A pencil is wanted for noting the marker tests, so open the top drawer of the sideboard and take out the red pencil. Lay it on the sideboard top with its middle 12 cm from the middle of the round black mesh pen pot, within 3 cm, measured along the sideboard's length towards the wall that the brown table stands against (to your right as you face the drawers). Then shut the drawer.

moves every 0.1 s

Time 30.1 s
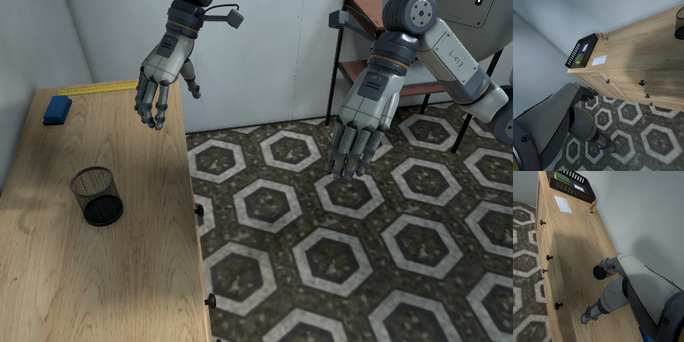C545 R461619414500600501444501417096t515488623i521606624m504606625r487607622l472604602e505575493 L538613376500600500555501583096t515512623i521394624m504394625r487393622l472396602e607605389

hold
Rm500498500
Ri498500500m500481499r500489501l500498501
Ri496500500m500456485r500458494l502476507
Ri495500500m502444462r502436467l506446496
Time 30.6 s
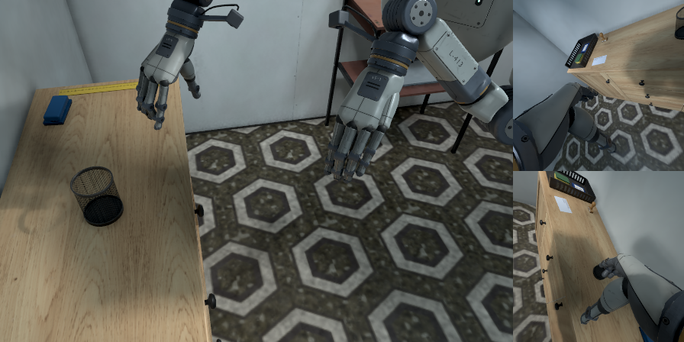C545 R461619414500600501444501417086t515488623i518605624m504573618r487578620l473590608e505575493 L538613376500600500555501583096t515512623i521394624m504394625r487393622l472396602e607605389

Rm502458456r503448447l507439468
Ri498500500m502482468r502476456l504462454
Rl502488463
Rm500499494l500500483
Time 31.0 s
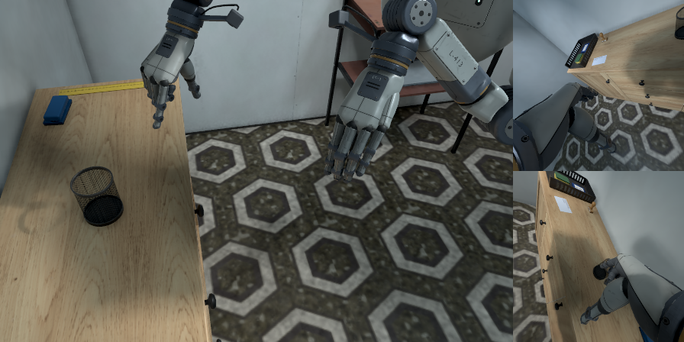C545 R461619414500600501444501417072t515488623i516605624m506544578r490539571l478539563e505575493 L538613376500600500555501583096t515512623i521394624m504394625r487393622l472396602e607605389

Rt500501500i500499500m500500496r500501495l501500494 Lt500499500i500501500m500501500r500501500l500501500
R499498495500502500500t500511501i500489501 L498500499501499501500t500489501i500512501m500512500r500512500l500509505
R499495487499506499500t500514501i500488501m500500498 L494501497503496502500i500513501l500508504e497499497
R498492478498510499500t500514499i499485495 L489502495506493504500t500485501i500513501m500512500r500512500e494497494
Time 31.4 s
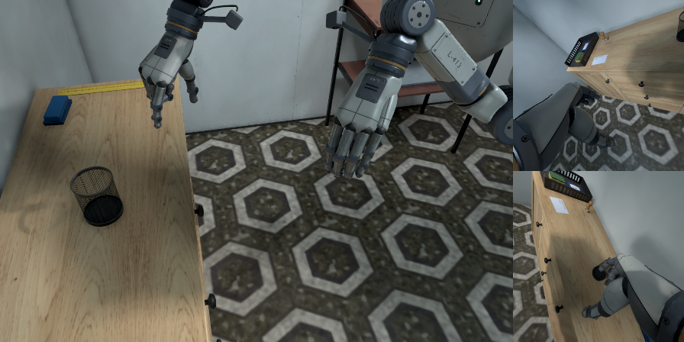C545 R461618410501600500439500421054t515499624i516594625m506544575r490540566l479539559e504576491 L536613375497600503552499586082t515502624i521406625m504405625r488404622l472404607e606604388

R497489470498514498500t500511493i500486488 L485502493509491506500t500497500i500501500m500501500r500506500l501506502e492497493
R497486466498516498500t500513485i500486483 L482502492510489507500t500490501i500504500m500503500r500507500l500505502e491496493
R497484466498517498500t500511485i501490488 L481502491510488507500t500496500m500505500e491496493
R497480469497516498500t501510489i501497494 L481502491510488508500m500505500e492496493
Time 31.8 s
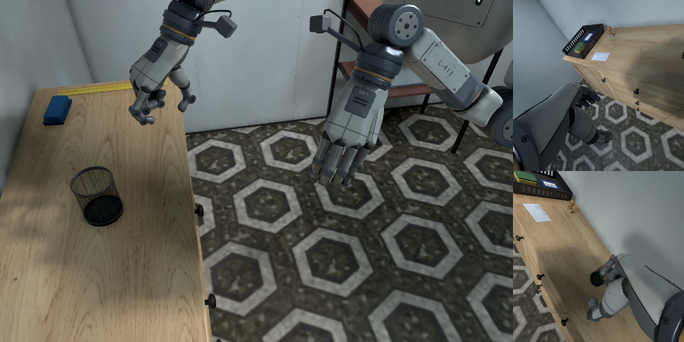C545 R459612395503600496422500438030t516515610i516576608m506544574r490540566l479539559e497579478 L528614372485598516538490592068t515493625i521411626m504410625r488412622l472411609e602603385

R497474471497515499500t501505495i501497499 L481502492511488508500t500501500i500501500m500501500e493496493
R498466476498511499500 L481502492511488508500t500489500i500507500m500503500e493496493
R499457481499507499500t500501499i500498500 L481503492510488508500t499500500i500501500m500501500e493496493
R499451485499505500500 L481503491510488508500t500493500i500503500m500503500e494496493
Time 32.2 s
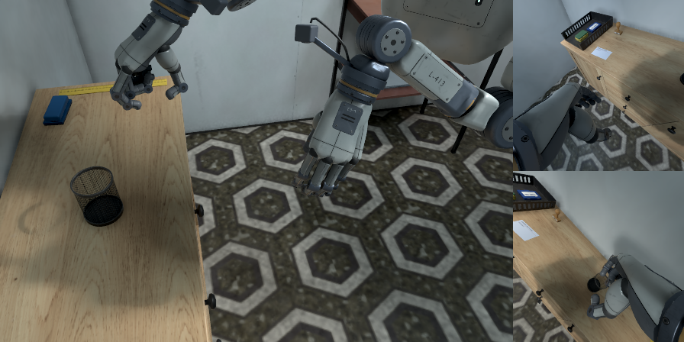C545 R459595385504600493413500451025t516519606i517574608m506544574r490540566l479539559e491579462 L518615369470591528522478595061t515489625i521415626m504412625r488412622l472411609e599601382

R499449489499504500500 L481502491510488508500t500506500i500497500m500501500e494495493
R499452492500503499500 L481503492510488508500e494495494
R499455493500503499500 L481503493511488508500i500498500e494496494
R499464494e489478483 L481503492511488508500t500502499e494496494
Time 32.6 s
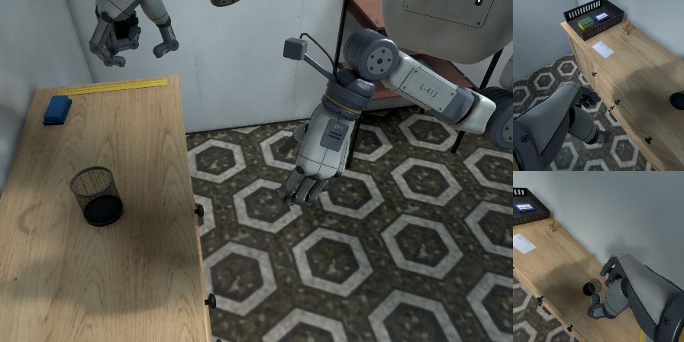C545 R458575381504600493411500455025t516519606i516574608m506544574r490540566l479539559e485571450 L509616366453581535508464593066t515494625i521413626m504413625r488412622l472411609e596599379

R500475496499501500500e490479494 L481503492510488508500e494495494
R499487498e494487499 L482503493510489507500e495495494
R500495499500501500500e498494500 L481503493510488507500e494495494
L481504493510488508500e494495495
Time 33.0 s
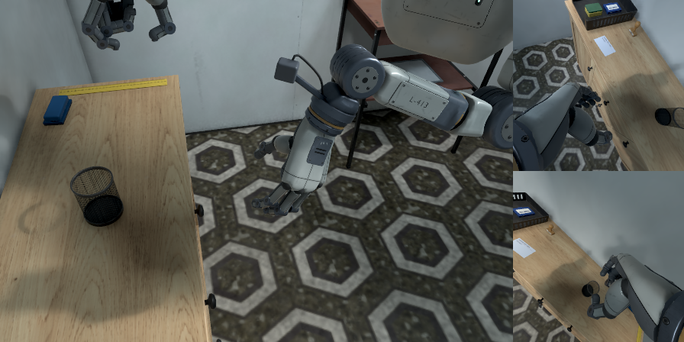C545 R458570381504600492410500456025t516519606i516574608m506544574r490540566l479539559e482565448 L500617363438569537497451587066t515494624i521413626m504413625r488412622l472411609e593597376

L481504493511488508500e494495495
L481503493511488508500e494495495
L481503493510488507500e493494495
L483504494509489507500e494494495
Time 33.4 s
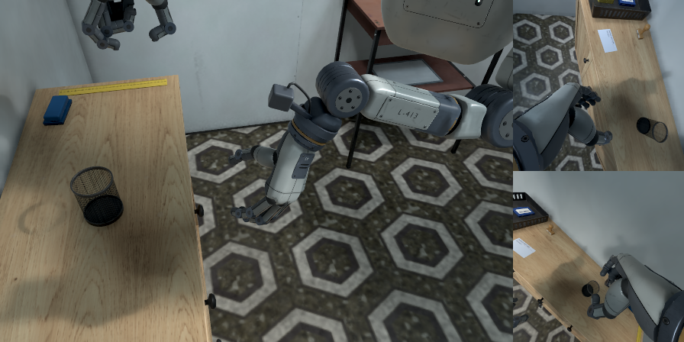C545 R458570381504600492410500456025t516519606i516574608m506544574r490540566l479539559e482565448 L491618360425555535489436576066t515494624i521413626m504413625r488412622l472411609e590594374

L485503494508491506500e495494495
L489502495507493505500e496495495
L493500498504495503500e498497496
L497501499e499498497
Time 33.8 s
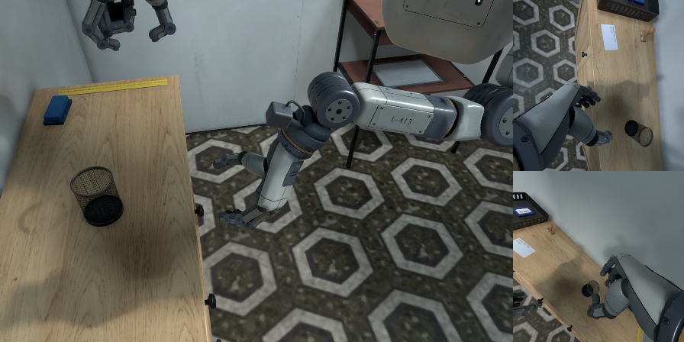C545 R458570381504600492410500456025t516519606i516574608m506544574r490540566l479539559e482565448 L487618358418547532486429570066t515494624i521413626m504413625r488412622l472411609e589592372

hold
L500500499500500500500
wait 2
R500501500 L500501500
R500504500e500504500 L500503500e500504500
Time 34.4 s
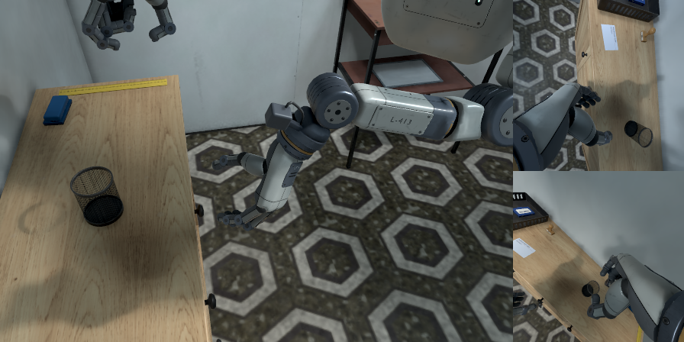C545 R458570381504600492410500456025t516519606i516574608m506544574r490540566l479539559e482565448 L486619358418547532486429569066t515494624i521413626m504413625r488412622l472411609e589592372

R500508500e500509500 L500507501e500508500
R500511500e500512500 L500511501e500512500
R500514500e500515500 L500515500e500515500
R500518500e500518500 L500518500e500518500
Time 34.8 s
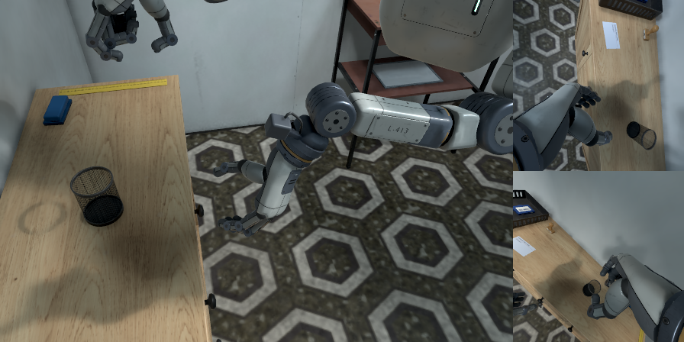C545 R458575381504600492410500456025t516519606i516574608m506544574r490540566l479539559e482570448 L486623358418547532486429570066t515494624i521413626m504413625r488412622l472411609e589597372

R500522500e500521501 L500522500e500521500
R499524500e501523502 L500524500e501522501
R500524500e501523502 L500525500e501521501
R500523500e501522502 L500523500e500520501
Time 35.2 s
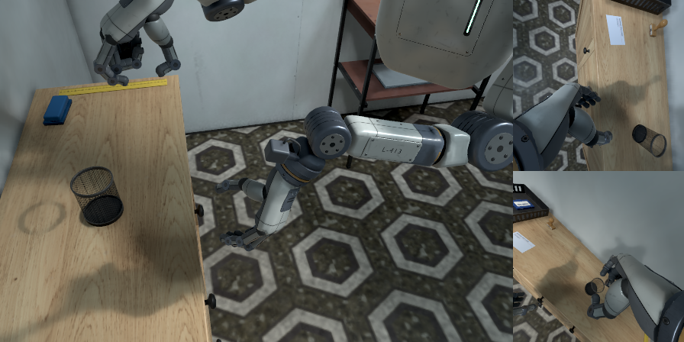C545 R458585381504600492410500456025t516519606i516574608m506544574r490540566l479539559e482579449 L486634358418547532486429570066t515494624i521413626m504413625r488412622l472411609e589606372

R500521500e500520501 L500521500e500520500
R500519500e500520500 L500519500e500520500
R500518500e500519499 L500518500e500520500
R500519500e500520500 L500519500e500520500
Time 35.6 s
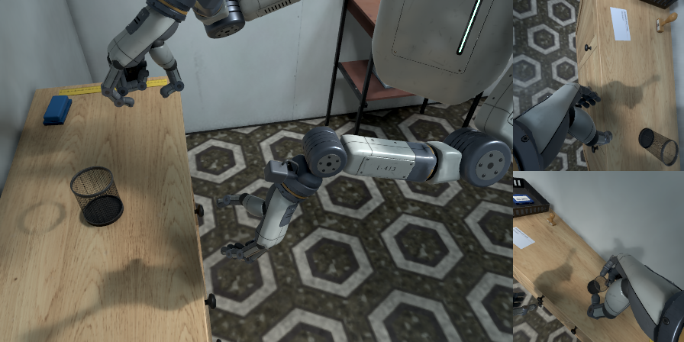C545 R458594381504600492410500456025t516519606i516574608m506544574r490540566l479539559e482588449 L487643358418547532486429570066t515494624i521413626m504413625r488412622l472411609e589615372

R500520500e500520501 L500520500e500520500
R500520500e500520501 L500520500e500520500
R500519500e500520500 L500519500e500520500
R500520500e500521500 L500520500e500520500
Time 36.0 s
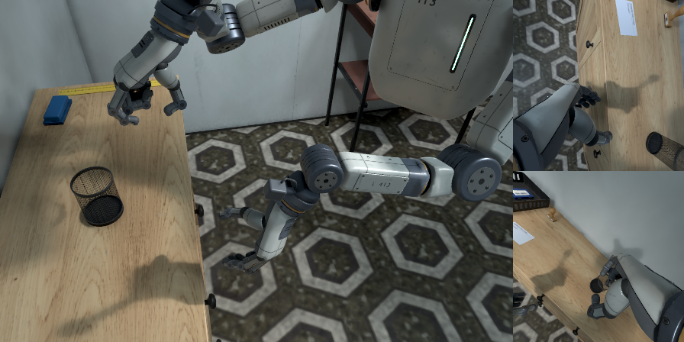C545 R458603381504600492410500456025t516519606i516574608m506544574r490540566l479539559e482597449 L487652358418547532486429569066t515494624i521413626m504413625r488412622l472411609e589624372

R500520500e500521500 L500520500e500520500
R500520500e500520500 L500520500e500520500
R500519500e500520500 L500519500e500520499
R500521500e500521501 L500521500e500521500
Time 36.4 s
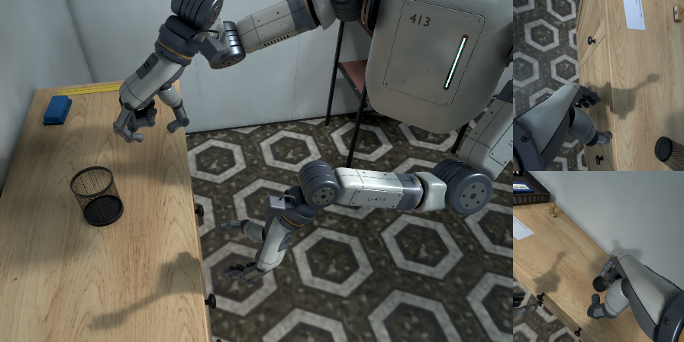C545 R458612381504600492410500456025t516519606i516574608m506544574r490540566l479539559e482606449 L486660358418547532486429569066t515494624i521413626m504413625r488412622l472411609e589632372

R500520500e500521500 L500521500e500521500
R500521500e500521501 L500521500e500521500
R500520500e500521500 L500519500e500520500
R500521500e500521501 L500521500e500520500
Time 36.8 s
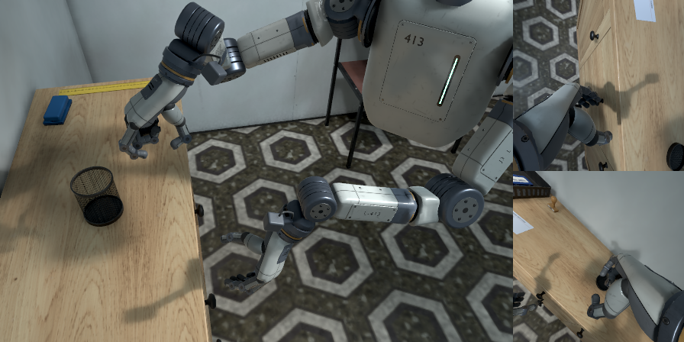C545 R458621381504600492410500456025t516519606i516574608m506544574r490540566l479539559e482615449 L487670358418547532486429569066t515494624i521413626m504413625r488412622l472411609e589642372

R500520500e500520500 L500520500e500520500
R500521500e500521500 L500521500e500521500
R500520500e500521500 L500520500e500521500
R500520500e500521500 L500520500e500521500
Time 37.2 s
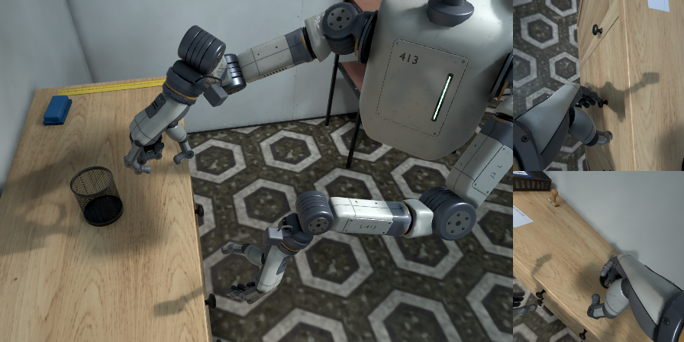C545 R458630381504600492410500456025t516519606i516574608m506544574r490540566l479539559e482624449 L487679358418547532486429569066t515494624i521413626m504413625r488412622l472411609e589651372

R500521500e500521501 L500521500e500521500
R500520500e500521500 L500520500e500520500
R500520500e500521500 L500521500e500520500
R500520500e500520500 L500520500e500520500
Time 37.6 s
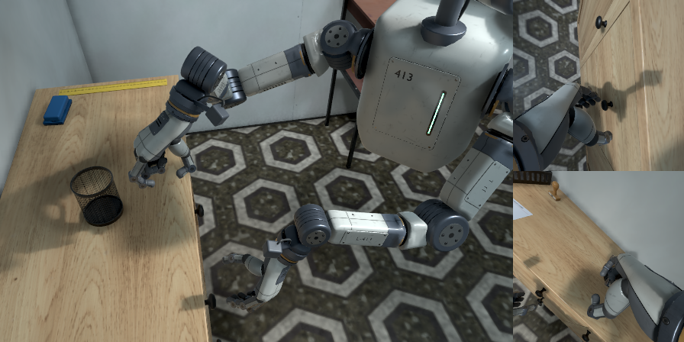C545 R458639381504600492410500456025t516519606i516574608m506544574r490540566l479539559e482633449 L486688358418547532486429569066t515494624i521413626m504413625r488412622l472411609e589660372

R500520500e500520501 L500520500e500520500
R500520500e500520501 L500520500e500520500
R500520500e500520500 L500520500e500520500
R500518500e500520499 L500518500e500520499
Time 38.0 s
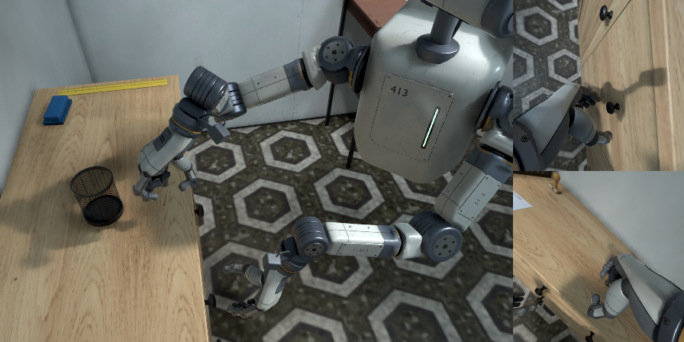C545 R458648381504600492410500456025t516519606i516574608m506544574r490540566l479539559e482642449 L486697358418547532486429570066t515494624i521413626m504413625r488412622l472411609e589669372

R500515500e499518498 L500514500e499519499
R500511500e499514498 L500511500e499515499
R500507500e500509499 L500507500e500509499
Le500503500
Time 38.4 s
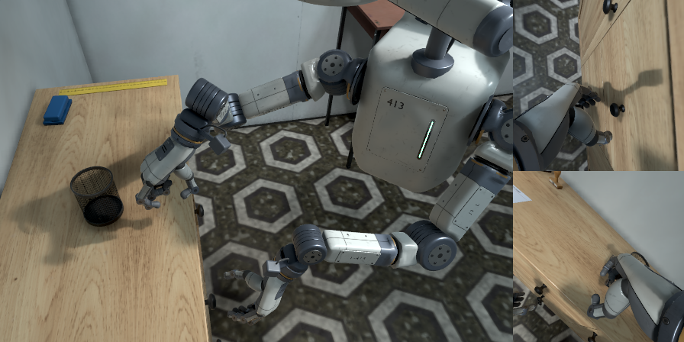C545 R458653381504600492410500456025t516519606i516574608m506544574r490540566l479539559e482648448 L486702358418547532486429569066t515494624i521413626m504413625r488412622l472411609e589675372

hold
R500501500 L500501500
hold
hold
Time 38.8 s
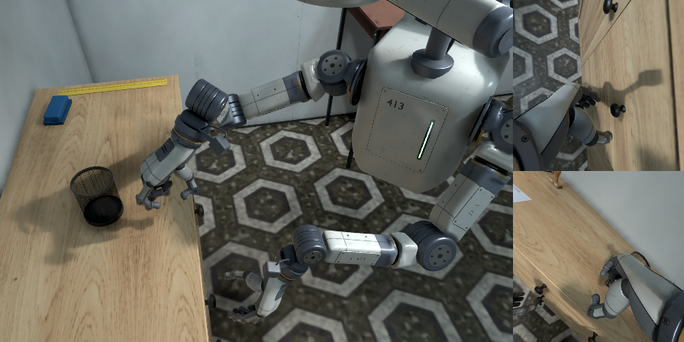C545 R458653381504600492410500456025t516519606i516574608m506544574r490540566l479539559e482648448 L487702358418547532486429570066t515494624i521413626m504413625r488412622l472411609e589675372

L492503499t500496500i500502500m500502500r500502500l500501500e495495496
L485504497t500494500i500504500m500505500r500505500l500504500e489488492
L483504496t500494500i500504500m500505500r500505500e486485491
L484505496t500495500i500504500m500505500r500505500l500504500e486485493
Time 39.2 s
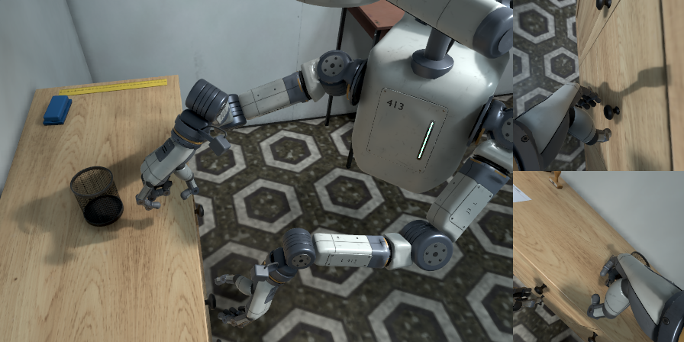C545 R458653381504600492410500456025t516519606i516574608m506544574r490540566l479539559e482649448 L480703357418547532487429569056t515488624i521416626m504418625r488417622l472415609e585671369

L486504496t500495500i500504500m500505500r500505500l500504500e487487496
L489502497i500505500m500505500r500505500l500505500e490489498
L491503498t500496500i500505500m500505500r500505500l500504500e491490499
L492503498t500497500i500505500m500505500r500505500l500504500e492491499
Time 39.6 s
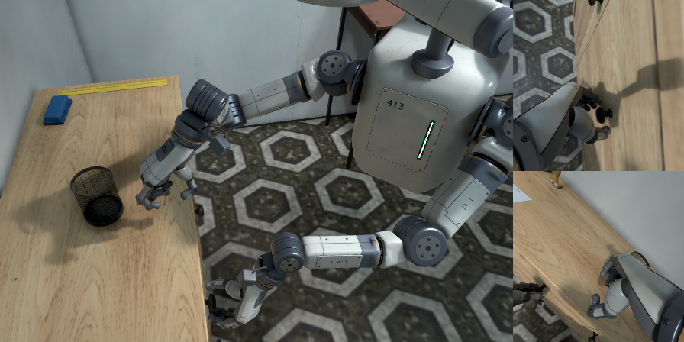C545 R458653381504600492410500456025t516519606i516574608m506544574r490540566l479539559e482648448 L476705356418547532487429569046t515484624i521422626m504424625r488423622l472420609e580666368

L495501499t500496500i500505500m500505500r500505500l500504500
Li500505500m500505500r500505500l500504500
L500500500t500497500i500506500m500505500r500505500l500504500
Lt500497500i500506500m500505500r500505500l500504500
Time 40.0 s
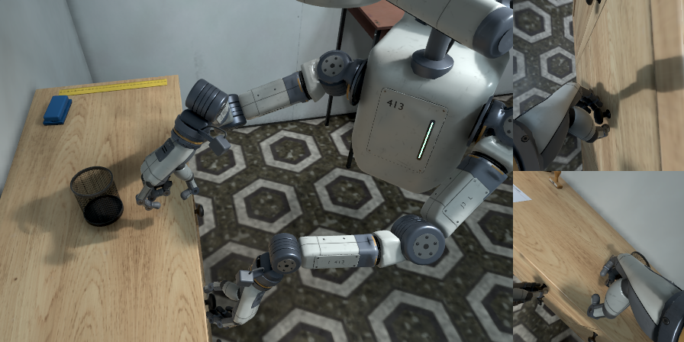C545 R458653381504600492410500456025t516519606i516574608m506544574r490540566l479539559e482649448 L475705356418547532487429569036t515480624i521429626m504430625r488429622l472425609e578664368

Lt500496500i500506500m500505500r500505500l500505500
Lt500496500i500506500m500505500r500505500l500505500
Lt500496500i500506500m500505500r500505500l500505500
Lt500501500i500506500m500505500r500505500l500505500
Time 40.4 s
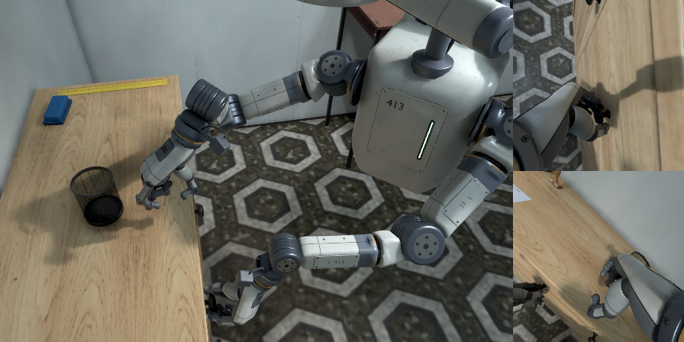C545 R458653381504600492410500456025t516519606i516574608m506544574r490540566l479539559e482649448 L475705356418547532487429570027t515478624i521436626m504435626r488435622l472431609e578664368

Li500506500m500501500r500505500l500505500
Lt500493499i500504499m500502499r500506500l500508500
Lt501480496i500508497m500504498
Lt502476494i499509496m500506497
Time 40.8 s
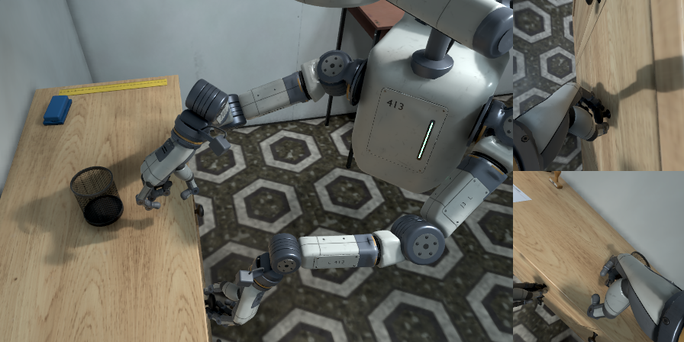C545 R458653381504600492410500456025t516519606i516574608m506544574r490540566l479539559e482649448 L475705356418547532487429569024t516475624i521438626m504435626r488441622l472439609e578664368

Li499510496
Lt501478493i499511496m500508497
Lt502476492i499513495
Lt502474491i499514495m501510496
Rt500501500
Rt500502500i500497499m500500499r500500499 L506501499t502473491i499516495m501512496r500502500l500502500
Ri500498500m501500500r500500499 L511501500e511505492
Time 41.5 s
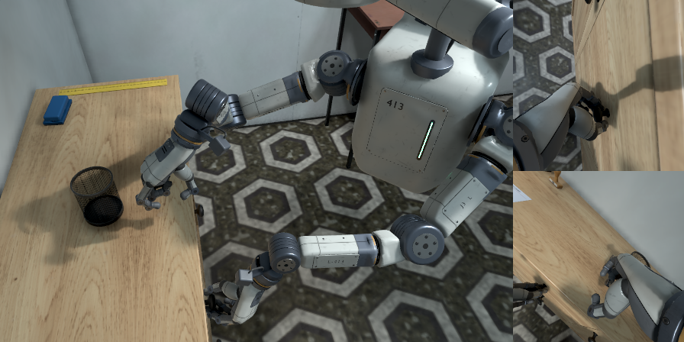C545 R458653381504600492410500456024t516520606i516574608m506544574r490540566l479539559e482649448 L474705356418547533487429570021t516473624i521438625m504435626r488442622l472440609e578665368

Rt500502500i500497499 L517501501e516506488
R501499500i500500501m500500501r500500501 L522502502t501473490m500511496e521512491
Ri500498500m499500500r500500499 L529502504e526517493
Ri500501500r500500501 L535502505
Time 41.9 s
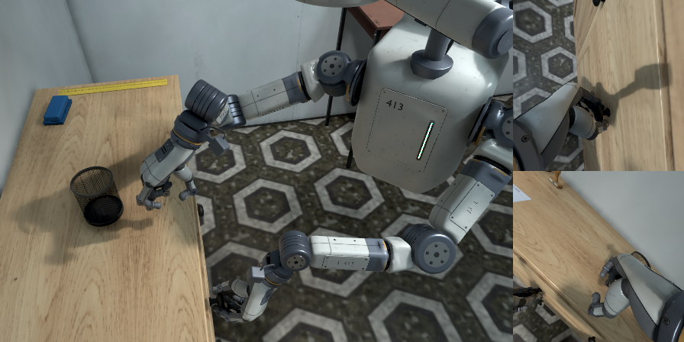C545 R458654381504600492410500456021t516522606i517572608m506544574r490540566l479539559e482649448 L481704358418547532488430570021t517472624i522436626m503435626r488444622l472442609e585669365

L541502506
Ri500501500 L545502507
L547502508
L549502508501500499500
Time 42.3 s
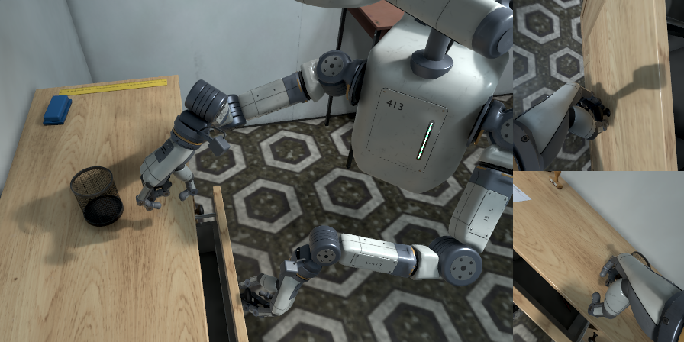C545 R458654381504600492410500456021t516522606i517572608m506544574r490540567l479539559e482649448 L496704360418547532488430570021t517472624i522436626m503436626r488444622l472442609e600676362

Rr500500499 L549502508
L548502508e543506495
L548502508
R503499500 L548501508
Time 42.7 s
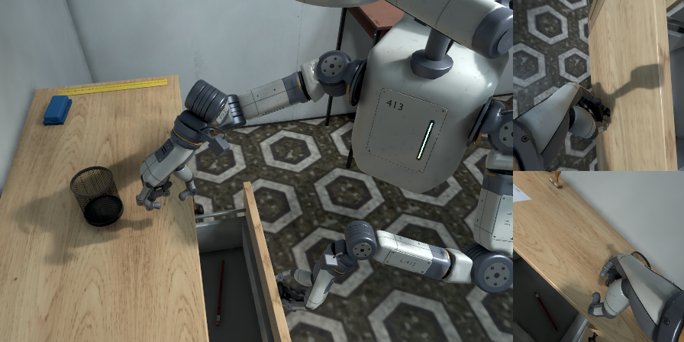C545 R458654381504600492410500456021t516522606i517572608m506544574r490540566l479539559e482649448 L514705364417546532488430570021t517472624i522436626m503436626r488444622l472442609e617679361

R512499497500501500500e499496499 L549501508
R523498494501503501500e498493495 L548501508
R531498492502505501500e498492488 L547501508
R536498490503505501500e495482487 L545501508
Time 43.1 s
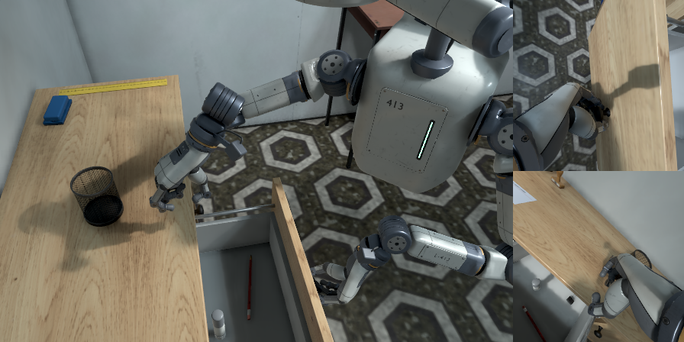C545 R466653378503600494408500460021t516522606i517572608m506544574r490540566l479539559e481646445 L531705367417546532488430570021t517472624i522436626m503436626r488444622l472442609e634678362

R538498489503505501500e491467492 L540501507
R537498490502505500500e491459493 L533501505
R536498491502505500500e495457487 L526501504
R535499492503505500500e499459482 L519501503
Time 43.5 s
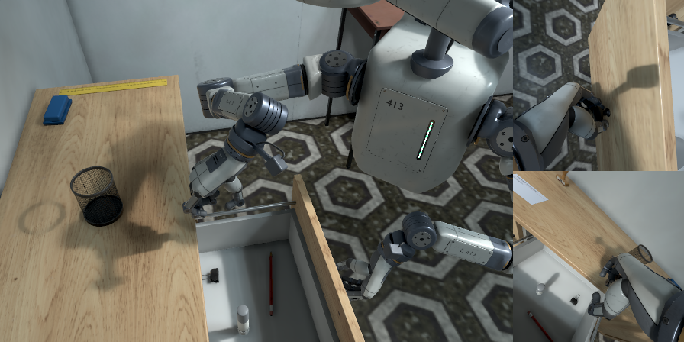C545 R483652374500600497406499467021t516522606i517572608m506544574r490540566l479539559e478630440 L543705369417546532488430570021t517472624i522436626m503436626r488444622l472442609e646674363

R529499493503505500500e502468482 L510501501e510496501
R520499495e503478486 L504501500e502498498
R510499497e502489494 Le500499498
R503500499500501500500 L503501500501499499500
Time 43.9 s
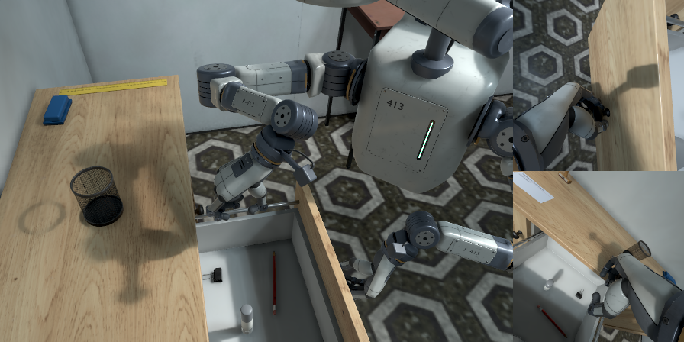C545 R492652372500600500404500471021t516522606i517572608m506544574r490540566l479539559e479620434 L544705370418547532488430570021t517472624i522437626m503436626r488444622l472442609e647674363

R500500500500501500500
hold
R500500500500499500500t501501500
R501501500500496499500t500503499i500497499
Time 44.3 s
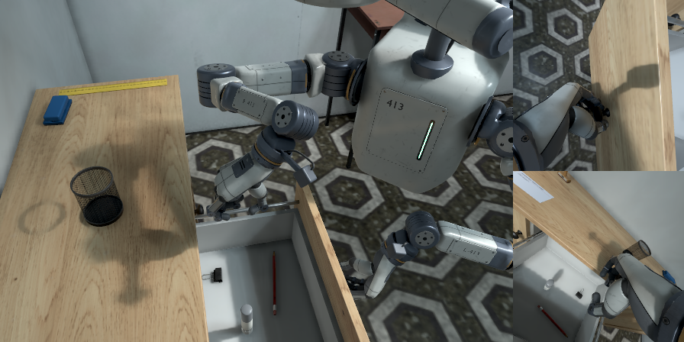C545 R492652372500600500404500472021t516522606i517572608m506544574r490540566l479539559e479620434 L544705370418547532487429570021t517472624i522437626m503436626r488444622l472442609e647674363

R502502501500493499500t500502500i500497500e498496509
R502505502500489499500t500503499i500497499
R503506502500485499500t500499501i500500501e497497517 L504501500
R504507502500482498500t500502500i500498500l500500499
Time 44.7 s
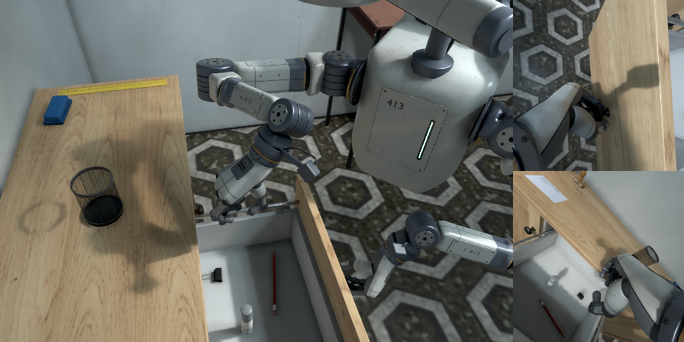C545 R493654372501600500410501457017t516525606i517570607m506543574r490540566l479539559e478619440 L544705370418546532487429570021t517472624i522437626m503436626r488444622l472442609e647674363

R504507502500482498500t500498501i500500501l500501500
R504508502500482499500t501500500l500500501
R504508501500482499500l500500501
R504507501500481498500
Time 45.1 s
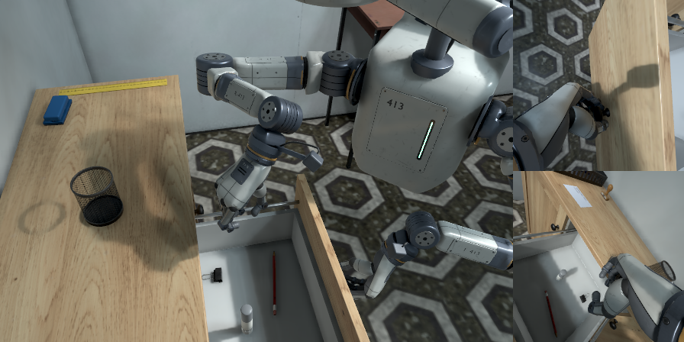C545 R494657373503600501425503433017t517524606i517569608m506543574r490540566l479539560e477621448 L544705370418546532488429570021t517472624i522437626m503436626r488444622l472442609e647674363

R504507502500482498500
R504507502500482498500
R504507502500482499500
R504508502500482499500
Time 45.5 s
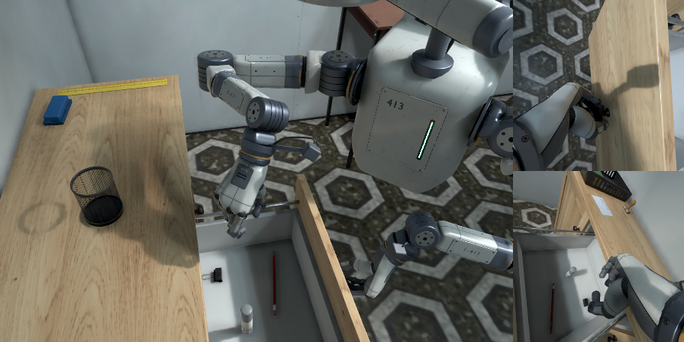C545 R496661374505600503447505415017t517524606i517569608m506543574r490540566l478539560e477623454 L544705370418546532488429570021t517472624i522437626m503436626r488444622l472442609e647674363

R504508502500481498500 Lt503473490
R504507501500481498500
R504507501500482498500
R504507502500482498500
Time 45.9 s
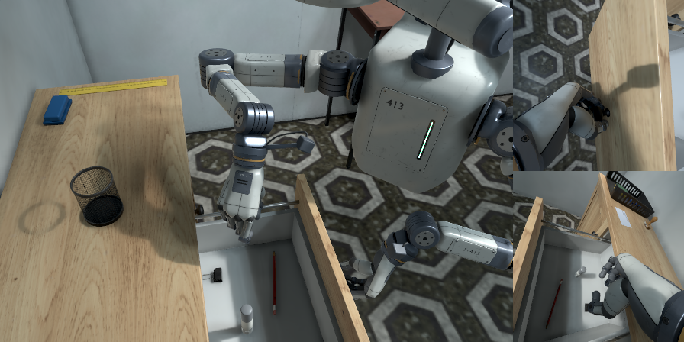C545 R498664374507600505473507404017t517524606i517569608m506543574r490540566l478539560e478625459 L544705370418546532488429570021t517472624i522437626m503436626r488444622l472442609e647674363

R504508502500482499500
R503508501500482499500
R503508501500482498500
R504507502499482498500
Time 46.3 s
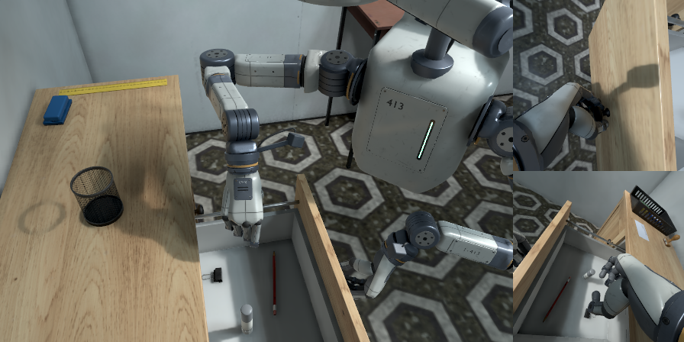C545 R499668375508599508501508400017t517524606i517569608m506543574r490540566l478539560e478627461 L544705370418546532488429570021t517472624i522437626m503436626r488444622l472442609e647674363

R504507502500481499500
R503508501500481499500
R504508501500482499500
R504508501500482499500
